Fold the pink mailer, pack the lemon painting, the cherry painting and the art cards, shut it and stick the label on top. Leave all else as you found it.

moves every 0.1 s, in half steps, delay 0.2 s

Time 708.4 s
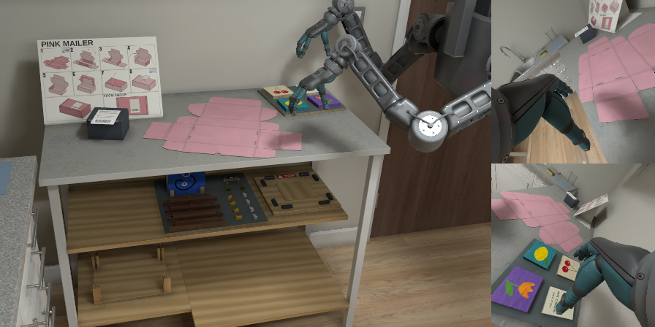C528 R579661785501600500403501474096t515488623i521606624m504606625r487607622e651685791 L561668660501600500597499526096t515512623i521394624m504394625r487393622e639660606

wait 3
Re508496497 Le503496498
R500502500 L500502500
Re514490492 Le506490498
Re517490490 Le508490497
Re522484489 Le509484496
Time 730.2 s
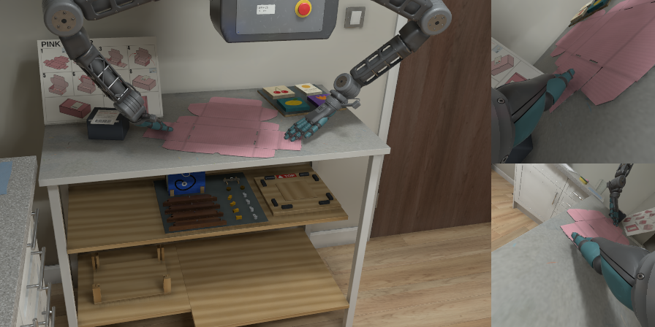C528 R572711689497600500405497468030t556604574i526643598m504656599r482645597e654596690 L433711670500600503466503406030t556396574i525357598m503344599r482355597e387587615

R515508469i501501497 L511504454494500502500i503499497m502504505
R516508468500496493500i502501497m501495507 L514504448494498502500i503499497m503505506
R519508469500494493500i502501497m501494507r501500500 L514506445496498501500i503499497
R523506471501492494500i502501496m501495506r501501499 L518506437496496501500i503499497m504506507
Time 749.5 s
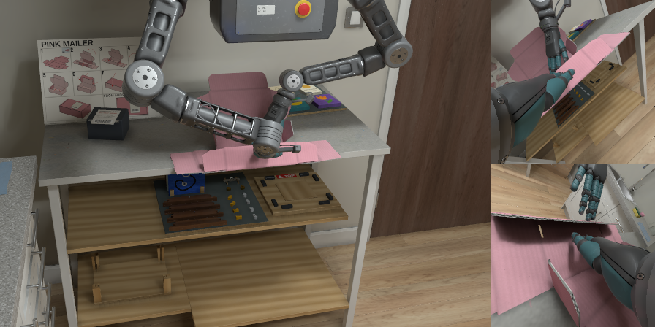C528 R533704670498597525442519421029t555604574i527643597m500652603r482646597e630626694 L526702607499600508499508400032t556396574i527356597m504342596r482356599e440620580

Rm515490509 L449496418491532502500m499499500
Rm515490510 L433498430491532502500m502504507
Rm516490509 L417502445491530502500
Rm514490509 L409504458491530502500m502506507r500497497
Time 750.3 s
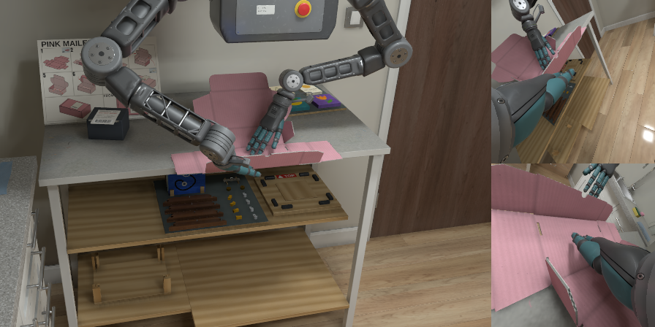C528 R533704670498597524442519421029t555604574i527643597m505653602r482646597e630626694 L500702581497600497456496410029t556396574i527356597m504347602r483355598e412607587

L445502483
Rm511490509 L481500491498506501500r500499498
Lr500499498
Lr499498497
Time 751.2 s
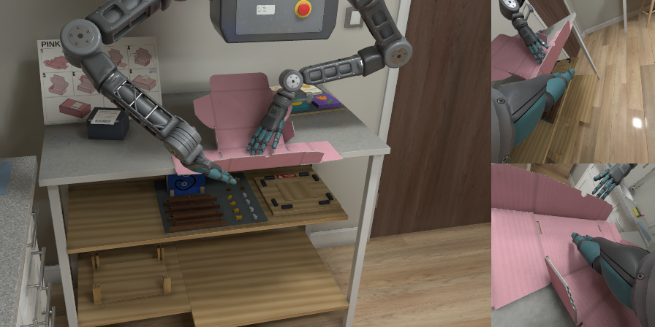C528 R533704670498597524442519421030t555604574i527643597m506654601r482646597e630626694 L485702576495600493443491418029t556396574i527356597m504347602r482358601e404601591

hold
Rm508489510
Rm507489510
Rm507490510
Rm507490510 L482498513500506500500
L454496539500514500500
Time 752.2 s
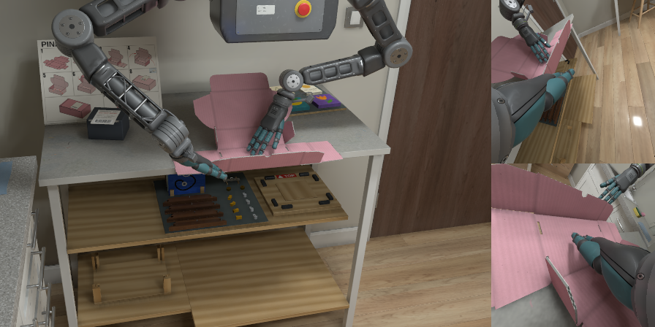C528 R533705670498597524442519421030t555604574i527643597m505654601r482646597e630626694 L474701586494600494433491426029t556396574i527356597m504347602r482358601e395593599

Rm507489511 L493474558r500497497
L500474557
Rm507488511 L514476559r499497495
L535480564r499497496
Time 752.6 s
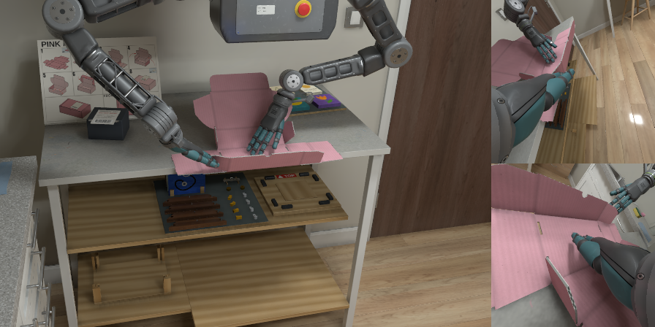C528 R533704670498597524442519420030t555604574i527643597m505654601r482646597e630626694 L470697598493600494430491430029t556396574i527356597m504347602r483357601e390586604

L553490558m499499499
L560502548
L566514528m499499499
L573522511e535568484
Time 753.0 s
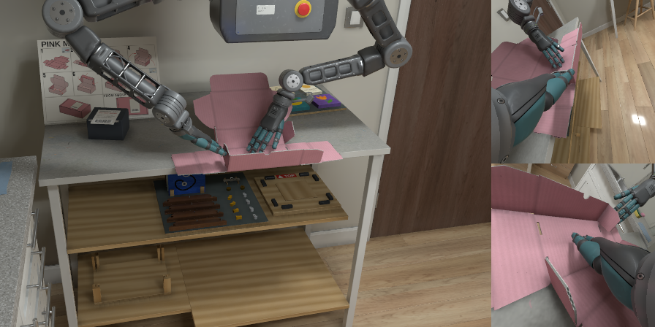C528 R533704670498597524443519420029t555604574i527643597m505653602r482646597e630626694 L478695609493600494430491429029t556396574i526357598m505347602r483357600e391590604

L559520499
L530512497i501499499
L496482491500498500500
L471450481503496500500i501499499
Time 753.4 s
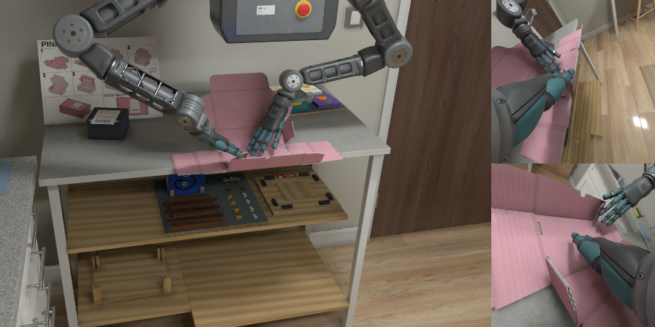C528 R533704670498597524443519420029t555604574i527643597m504653602r482646597e630626694 L489698611493600494430491429029t556396574i526356597m504347602r483357600e397600601

Rm507489511 L458444464509490506500i501499498
L455468449516482511500
L460496435521474515500i501501500
L459514431522472516500i500501502
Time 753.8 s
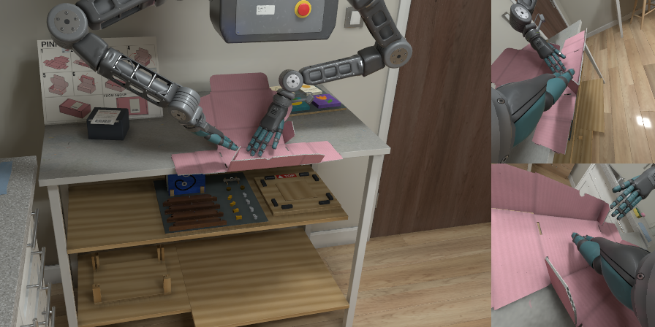C528 R533704670498597524443519420029t555604574i527643597m504653602r482646597e630626694 L482690605490600499435493424030t556396574i527355595m504347602r483357600e394592601

L459524431522472516500
L458528434522474516500
L464538437523474515500i499500500
L472554446523472515500i500499498
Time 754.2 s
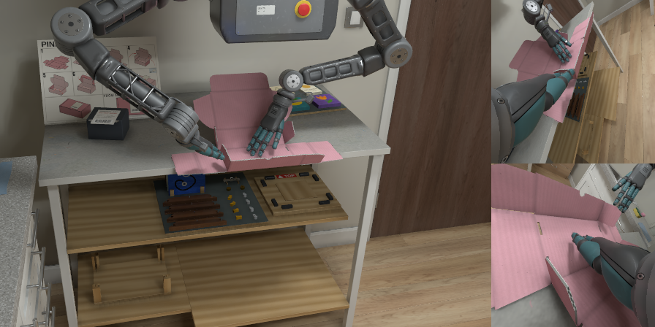C528 R533704670498597524443519420030t555604574i527643597m504654602r482646597e630626695 L474693592479597511452500412030t556396574i527356597m504347602r483357600e400596594

L486574461522472516500m501500500
L502590479520472517500
L511600494520472517500i500499498
L514600509521472515500i500499498
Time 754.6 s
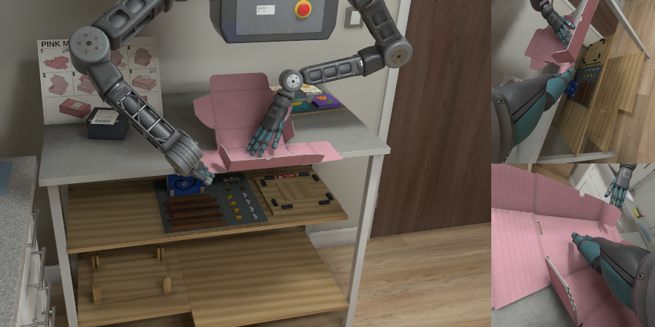C528 R533704670498597524443519420029t555604574i527643597m504653602r482646597e630626695 L470707584466592522469511406029t556396574i527357598m504347602r483357600e415608585

L505582534517478513500i500499498
L492554563512486509500
L485526563504492505500
L491508534
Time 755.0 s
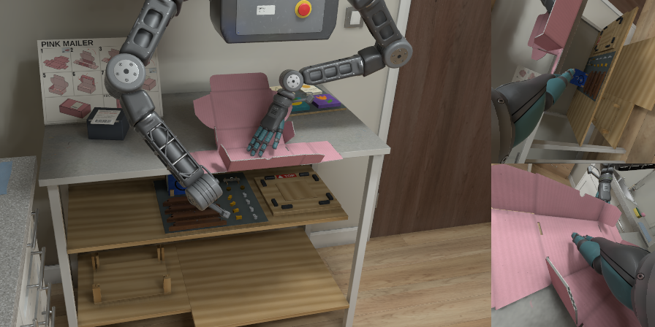C528 R534704670498597524442519420030t555604574i527643597m504654602r482646597e630626695 L471723591455585527482521404028t556396574i526359600m505347602r483357600e432620584

Rm507488512 L499502506
hold
hold
L491498529
L486494555
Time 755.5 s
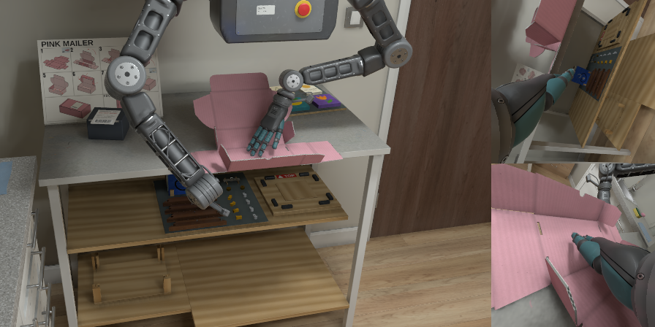C528 R533704670498597524443519420030t555604574i527643597m504653602r482646597e630626694 L469724596454585526484521404028t556396574i526359600m505347602r483357600e431621585

L485472551501500502500e459488518
L497446517r500498497
Rm507489511 L504430499
L506428498499502498500m499500500r500500499
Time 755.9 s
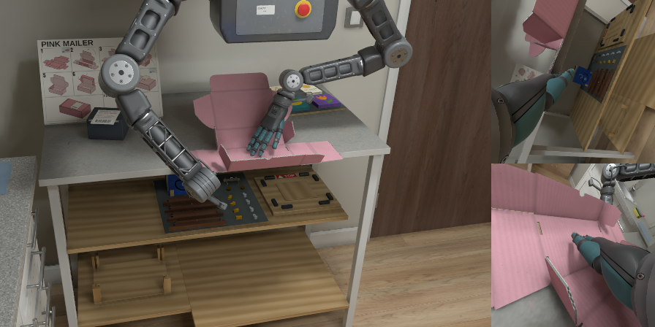C528 R533704670498597524443519420030t555604574i527643597m504653602r482646597e630626694 L467720603453585526484521404028t556396574i526359600m505347602r483357600e424618587

L500436493497508492500r500500499
Rm507490510 L491448484493514488500m499499499r500500499
Rm507488511 L487456480491518484500m499499499r499496495
L491458484489518486500
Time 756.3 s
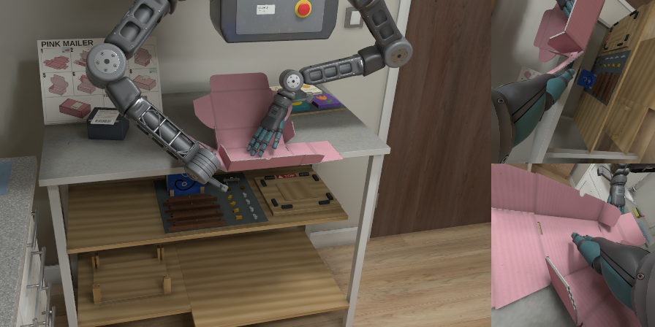C528 R534704670498597524443519420030t555604574i527643597m504654602r482646597e630626694 L468707603457587525481519404028t556396574i526359600m505347603r483360603e415610588

Rm507489510 L498454501489518486500m499499499
Rm507489510 L509450523491518484500
L517448533490518483500
L519450536490518483500i500498498m500499499
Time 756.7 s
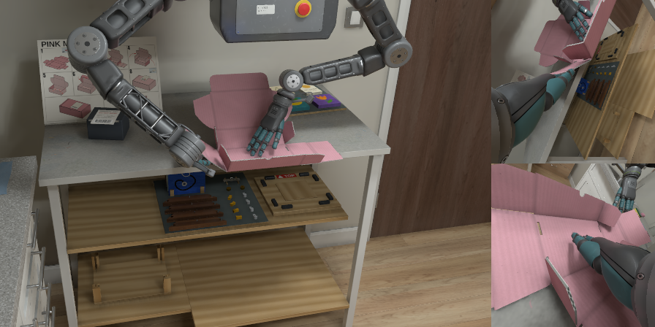C528 R533704670498597524443519420029t555604574i527643597m504653602r482646597e630626694 L467699601469592523471514405028t556396574i526359600m504347602r483359602e404601592

Rm507488511 L529458536490518483500i501496495m501500500
L539468539491518484500
Rm507488512 L546474538491518484500i501496495m501501501
L545478537488520484500i501496494
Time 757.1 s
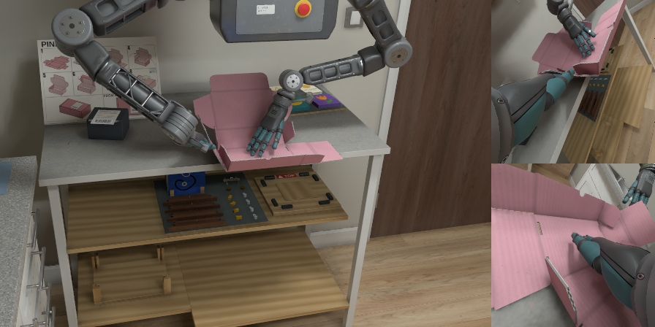C528 R533704670498597524443519420029t555604574i527643597m504653602r482646597e630626694 L472690608483597519461511409028t556396574i526359601m504346601r482358602e396594597

L541488535488520484500i502496494
Rm507489511 L538500531488518484500i502496494
L537508530490518483500i502496493
L536512528491516484500i502496493
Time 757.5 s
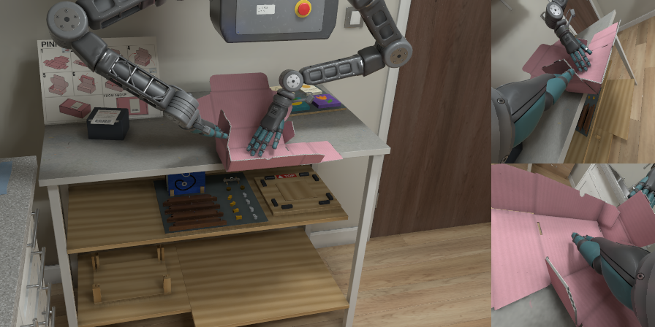C528 R533704670498597524443519420029t555604574i527643597m504653602r482646597e630626694 L481686616495599513450509414028t556396574i526358600m505347602r482358602e394592601

L531514522494512489500i502496493
L526518511i502496492
L521522505i502496491
L514522499
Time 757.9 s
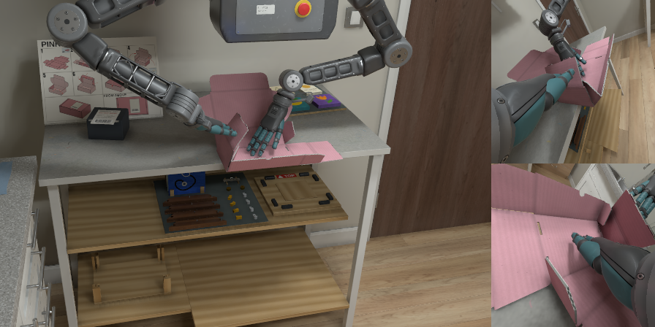C528 R533704670498597524443519420030t555604574i527643597m504653602r482646597e630626694 L488689620505600508443509418029t556396574i526357597m505347602r482358602e394594602

L486510471498500501500i502498494
L449494438i499501504m500501501
L424484414i499503507
L429482411i499504509
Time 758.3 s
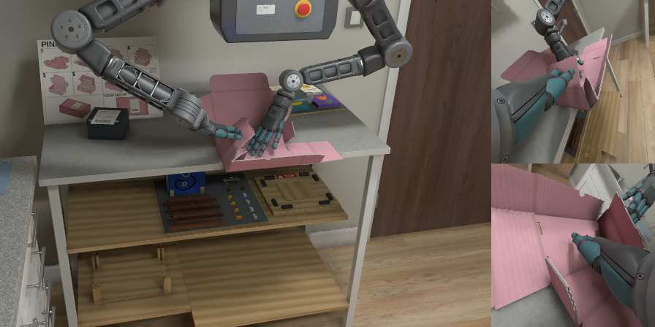C528 R534704670498597524443519420030t555604574i527643597m504654602r482646597e630626694 L487691618506600508443510418032t556396574i528352588m504346601r482358602e394593602

L466488403i500504506
L504492400i500503504
Rm507488511 L518496430i500502502
Li500500499m501500500
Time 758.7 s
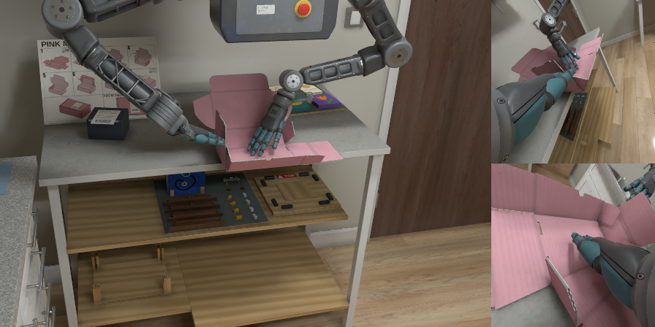C528 R533704670498597524443519420030t555604574i527643597m505654602r482646597e630626695 L477688599505600508443509418029t556396574i527357597m504347602r482358602e392588601

hold
hold
L502500499i500499499
hold
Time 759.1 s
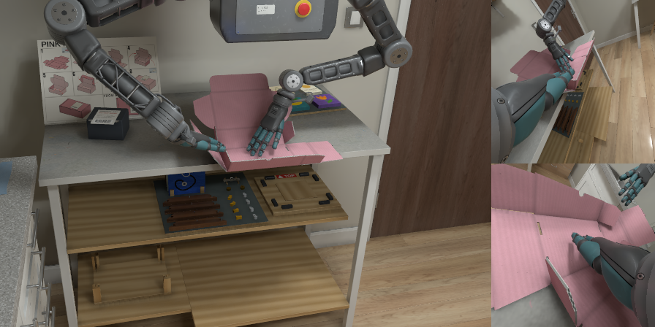C528 R533704670498597524443519420029t555604574i527643597m504653602r482646597e630626694 L479688593505600507443509418029t556396574i527357597m504347602r482358602e393589600

R513492500 L522498509497496502500
R517452500 L556494528491488504500
R540432500 L589492546486482505500
R568438497m499501500 L596494556486480505500
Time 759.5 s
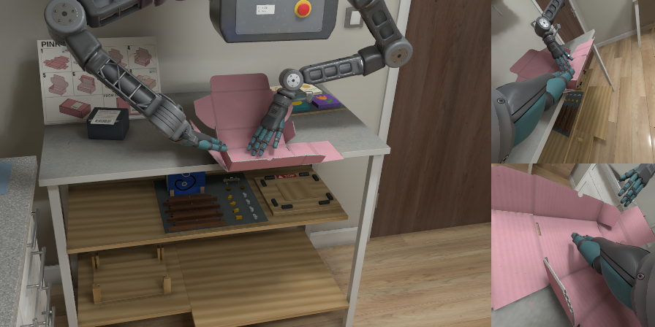C528 R535701670500597525444521420025t555604574i527643597m510645610r482646597e631625695 L483687595503600505446506416029t556396574i527357596m505347602r482358602e395591598

R595462494502502496500m495508493 L590498561486478505500e553564471
R607478493496504498500m494509491 L583504568485478506500e559570476
R608490495490508500500m495507493 L577510577486480508500
R610500494481514501500m498504496 L571516582486480508500
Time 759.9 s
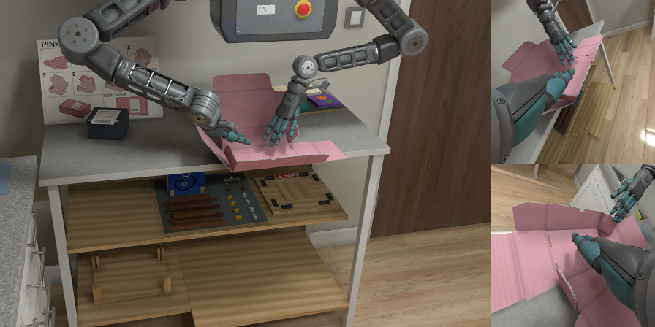C528 R551692669502596526443523421028t555604574i527643597m507649606r482646597e645611694 L501687607499600495459495409029t556396574i527357596m505347602r482358602e405604592

R611510492476518501500 L565520581485478506500
R611516495473520500500 L562524584486478505500
R608518495473520500500 L552538571488482504500
R604520496474520502500 L537556550492488503500
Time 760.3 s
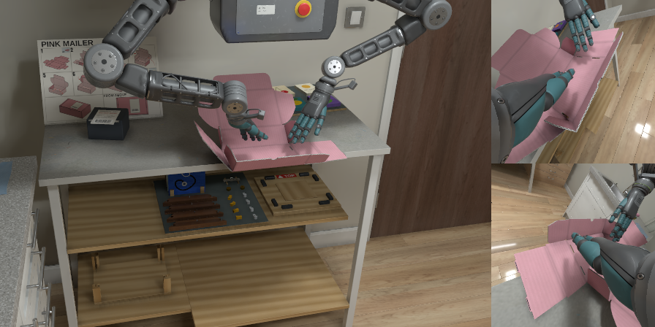C528 R574693667504599511435511425029t555604574i527643597m505653602r482646597e656589693 L514691623496599484473483405029t556396574i527357596m505347602r482358602e421618589

R598524492474520502500 L519570529e537538520
R596526479474520502500 L507568512498498501500e520526520
R588528457474520502500 L501554504
R572530432474520502500 L499530498
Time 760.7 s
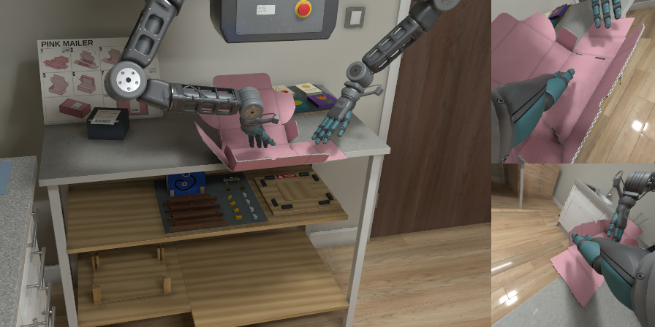C528 R594698665503600492425497434029t555604574i527643597m505653602r482646597e659577692 L519703630495598480478479405029t556396574i527357596m505347602r482358602e430626592

R554534415474518502500
R541532408477518502500 Lr501498497
R521532410480516503500 Lm500504505
R479530424487510500500 Lm500505506r500498496
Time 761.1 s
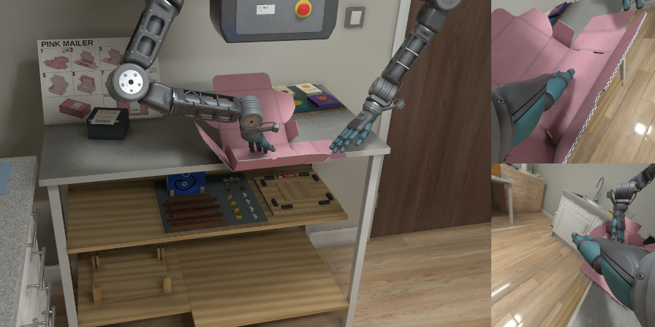C528 R606704649500597475417486446029t555604574i527643597m505653602r482646597e659580690 L520706630496598483478482404031t556396574i527357596m504343598r482356599e431627593

R449526451 Lr500498496
R459514475498500501500 Lm501506507r500498496
Lr500498496
R501500502 Lm500507508r500498495
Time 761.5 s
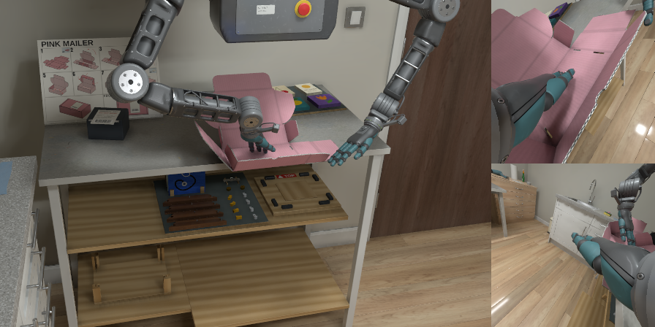C528 R600709637498595469415483450029t555604574i527643597m505653602r482646597e657590688 L519706630496598483478483404031t556396574i527357596m505343597r483356599e431627593

Lm500507508
L497508500m500507508r500499495
Lr499500500
Lm500507509r500500501
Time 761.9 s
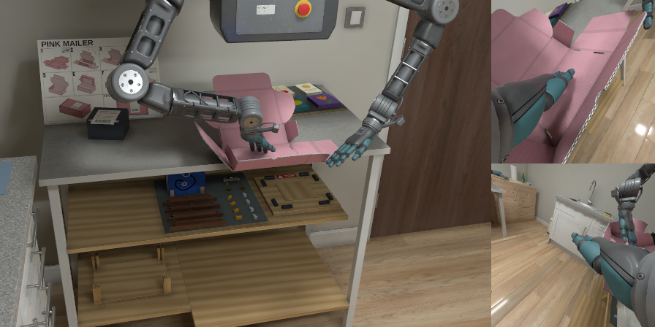C528 R601709637498595469415482450029t555604574i527643597m505653602r482646597e657590688 L520706630496598483478483404031t556396574i527357596m504344598r483354595e431627593

R502500503 Lm501508509r500499501
Lm501509510r500502503
Lm501510512r500501502
hold
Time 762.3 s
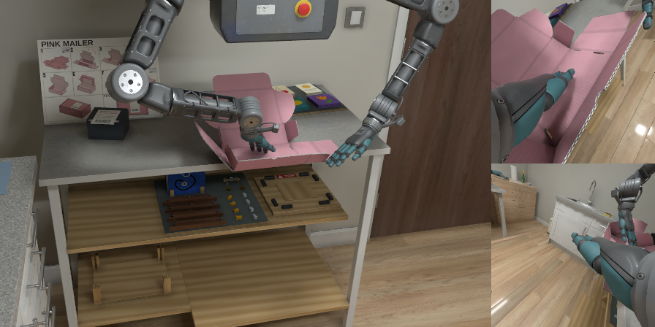C528 R601709637498595469415482450029t555604574i527643597m505653602r482646597e657590688 L520706630496599483478483404031t556396574i527357596m504344598r482354595e431627593

Lm501511512
R500500503
R490500517 Lm501512512
R480498537500498500500
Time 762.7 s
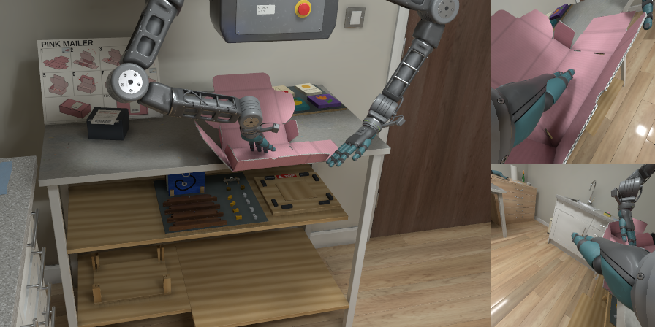C528 R601709637498595469415482450029t555604574i527643597m505653602r482646597e657590688 L520706631496599484478484404030t556396574i527357596m504345600r482355597e431627593

R471482561 Lm501511511
R467460574r499500500
R447452569r499500500 Lm500511511
R420460549e494500522 Lm500512512
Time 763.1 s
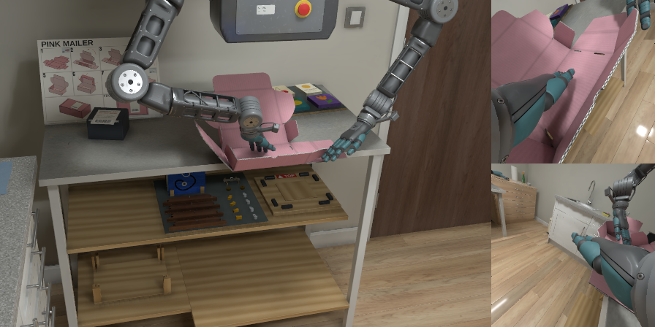C528 R596705648499595469416482449029t555604574i527643597m505653602r483646597e657587691 L520706631496599484478484404030t556396574i527357596m504345600r482355597e431627593

R403482520500500500500r499501498 Lm501512512
R407504499
R425524473m499501499r499502497
R441534464r500502498 Lm501512512
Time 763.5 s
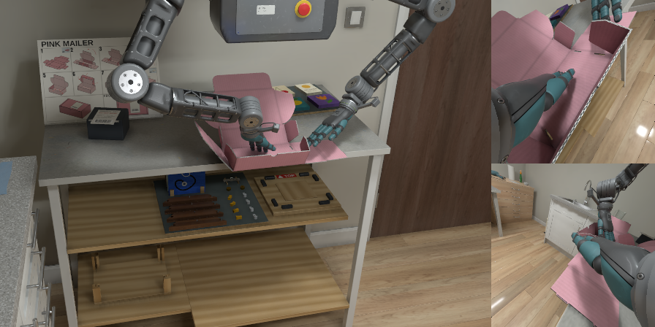C528 R579701653499595469416483449029t555604574i527643597m506653603r482644599e655591695 L520706631496599484478484404030t556396574i527357596m504346601r482355597e431627593

R466528468m499501498r500503497
R487510485m499501499
R513472508502500499500m500499500r500502498 Lm501513513
R531432522504500499500m500499501
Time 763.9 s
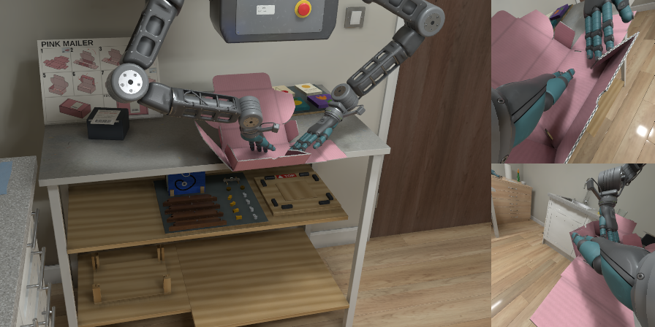C528 R571706648499595469416482449030t555604574i527643597m504655601r482646597e651601695 L520706631496599484478484404030t556396574i527357596m504346601r482355597e431627593

R559428533512498499500m501500500 Lm500513513
R583454535517496500500m501500500r500499500
R601484535523496501500r500499501
R608500535523496501500m500499501r500498502 Lm501513513
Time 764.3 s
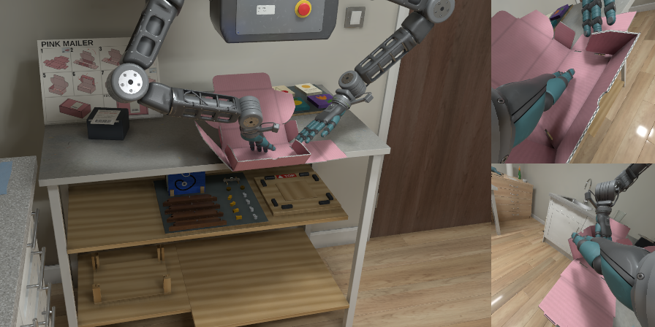C528 R581694654499597476416486447030t555604574i527643597m504654601r482647596e658584693 L520705631497599484478484404030t556396574i527357596m504346601r482355597e431627593

R609508534524496499500
R608512535524494499500 Lm501514514
R608514532522494499500
R607518530517496500500
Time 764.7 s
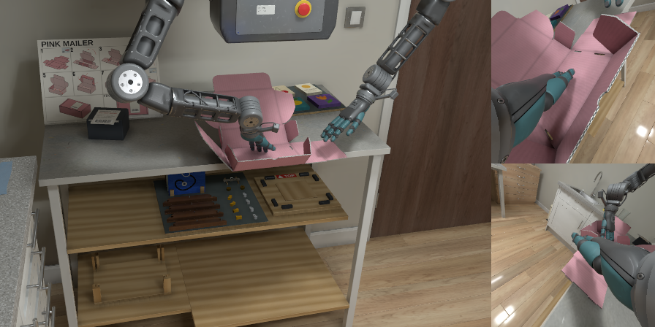C528 R603695661500600492418495443029t555604574i527643597m505653602r482645597e661569690 L520705631497599484478484404030t556396574i527357596m504346601r482355597e431627593

R592542527510498500500
R570572521
R527590510 Lm501514513
R493588498
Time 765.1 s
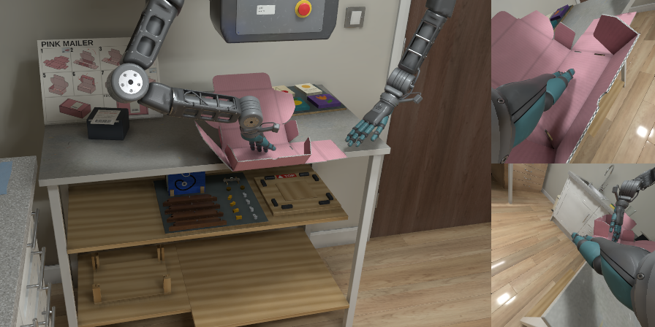C528 R621704667500600500419500442029t555604574i527643597m505653602r482645597e661569689 L520705631497599485478484404029t556396574i527357596m504346602r482355597e431627593

R459560488
R441526481
R449482485
R468452491
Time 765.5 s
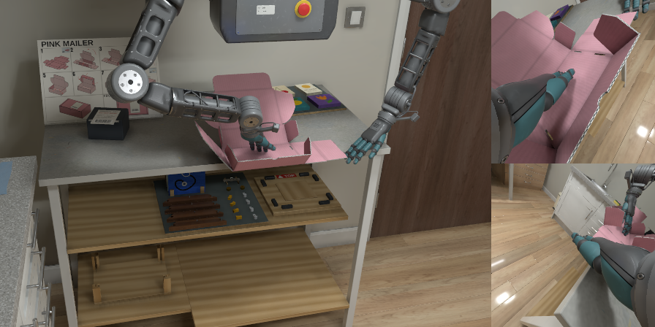C528 R616716665500600499419500442029t555604574i527643597m505653602r482645598e658582692 L520705631496599485478484404029t556396574i527357596m504347602r482355597e431627593

R478432501
R470430507
R473450510r500501499
R486476505
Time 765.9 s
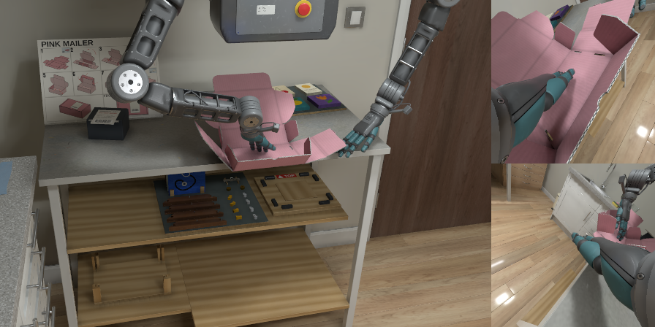C528 R610705665500600500419500442029t555604574i527643597m505653602r483644598e660574690 L520705631497599485478484404029t556396574i527357596m504347602r482355597e431627593

hold
hold
hold
hold
Rr499501499
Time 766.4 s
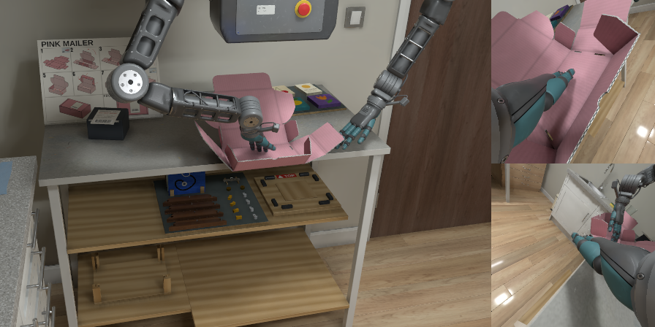C528 R608702666500600500419500442029t555604574i527643597m504653602r483645598e660571690 L520705631496599485478484404029t556396574i527357596m504347602r482355597e431627593

R499500498
hold
Rr499501499
hold
Rr500500499 Lm501513512
Rr500498501
R490490503r500499500
R467468509r500501499
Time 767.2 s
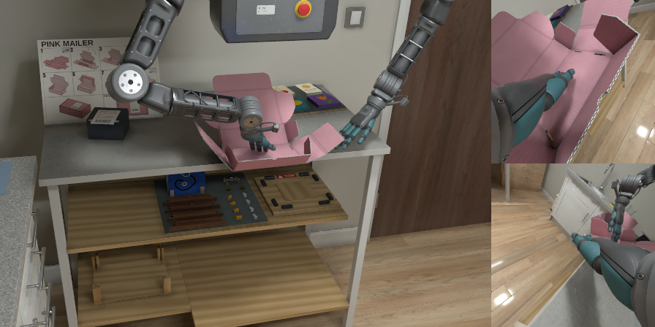C528 R608702666500600500419500442029t555604574i527643597m504653602r482644598e660572690 L520705631496599485478484404029t556396574i527357596m504347602r482355597e431627593

R448450514 Lm501513513
R443448514
R447454512
R447458512
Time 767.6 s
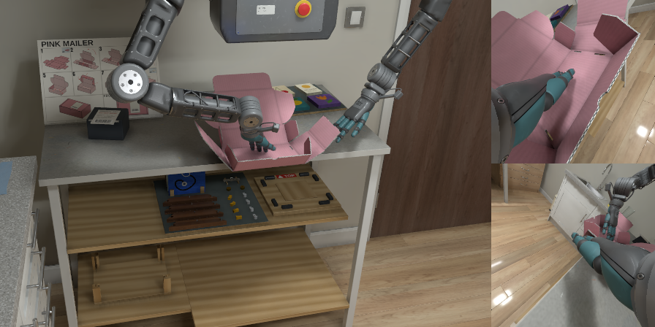C528 R600694668500600500419500441029t555604574i527643597m504653602r483644598e661568689 L520705631496599484478484404029t556396574i527357596m504346602r482355597e431627593

R447464512r499502498
R443472507
R441482504
R440484502r498501498
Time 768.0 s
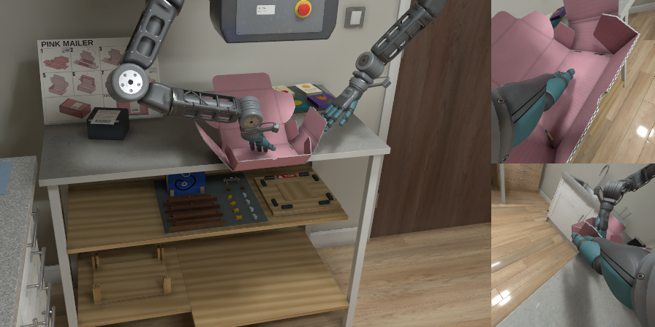C528 R589687670500600500419500441029t555604574i527643597m505653602r483645598e661567689 L520705631496599484478484404029t556396574i527357596m504346602r482355597e431627593

R436490500r498502497
R422500498r499501498 Lm501514513
R420512497m499501499r499500500
R441518494m498501499r500499502
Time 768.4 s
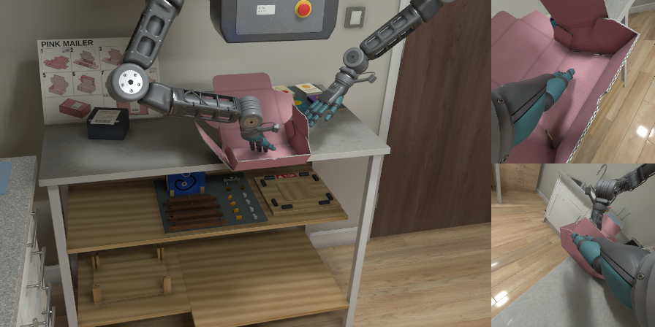C528 R576685670500600500419500441029t555604574i527643597m506653603r481647595e659576693 L520705631496599484478484404029t556396574i527357596m504346602r482355597e431627593

R468520494r501499502
R481524494m497501499
R499522498m497500499
R543510508r500499500
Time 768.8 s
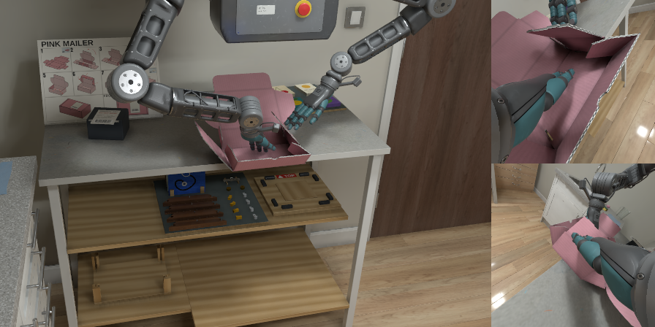C528 R567688669499600499419499441030t555604574i527643597m506655601r482646597e656586696 L520705631496599485478484404029t556396574i527357596m504347602r482355597e431627593

R589496519m497498502
R612490524m498499502
R609488524m499500501
R607488523m500499501
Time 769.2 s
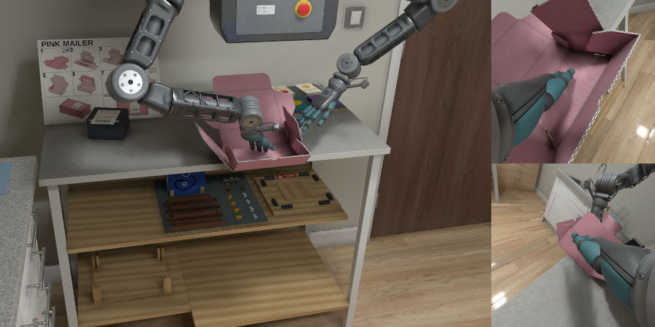C528 R580689671499600499419499441030t555604574i527643597m503654601r482644597e659575692 L520705631497599485478484404029t556396574i527357596m504347602r482355597e431627593

R601490520502502499500m502499501 L500500493494496502500
R585500507502508499500 L507476490504488502500
R571508495500512500500 L520452483513480500500
R563514491500514500500 L529436479522476499500m500503504
